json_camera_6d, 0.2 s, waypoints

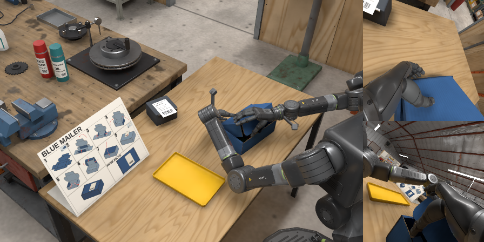R 276 34 1672, -74 61 29, -62 -46 -64, 96, tips 16 -17 120, 21 106 124, 4 106 125, -12 107 122, -28 103 103. L 227 -20 1785, 86 11 51, 51 0 -86, 70, tips 17 -4 124, 21 -89 126, 4 -89 125, -12 -90 121, -27 -91 109. Base. Camera 2093, 0 -74 -68
{"right": {"position": [0.276, 0.034, 1.672], "rotation": [0.258, 0.649, -0.715, -0.622, -0.455, -0.637], "gripper": 0.096, "thumb": [0.016, -0.017, 0.120], "index": [0.021, 0.106, 0.124], "middle": [0.004, 0.106, 0.125], "ring": [-0.012, 0.107, 0.122], "little": [-0.028, 0.103, 0.103]}, "left": {"position": [0.227, -0.020, 1.785], "rotation": [0.095, -0.994, 0.054, 0.510, 0.002, -0.860], "gripper": 0.070, "thumb": [0.017, -0.004, 0.124], "index": [0.021, -0.089, 0.126], "middle": [0.004, -0.089, 0.125], "ring": [-0.012, -0.090, 0.121], "little": [-0.027, -0.091, 0.109]}, "base": [0.000, 0.000, 0.000]}

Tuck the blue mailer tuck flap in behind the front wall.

{"right": {"position": [0.275, 0.032, 1.673], "rotation": [0.260, 0.654, -0.711, -0.621, -0.451, -0.642], "gripper": 0.096, "thumb": [0.010, -0.015, 0.120], "index": [0.021, 0.106, 0.124], "middle": [0.004, 0.106, 0.125], "ring": [-0.012, 0.106, 0.122], "little": [-0.028, 0.104, 0.102]}, "left": {"position": [0.228, -0.018, 1.786], "rotation": [0.101, -0.993, 0.054, 0.515, 0.006, -0.857], "gripper": 0.066, "thumb": [0.010, -0.008, 0.124], "index": [0.021, -0.088, 0.126], "middle": [0.004, -0.089, 0.125], "ring": [-0.012, -0.089, 0.122], "little": [-0.028, -0.091, 0.108]}, "base": [0.000, 0.000, 0.000]}
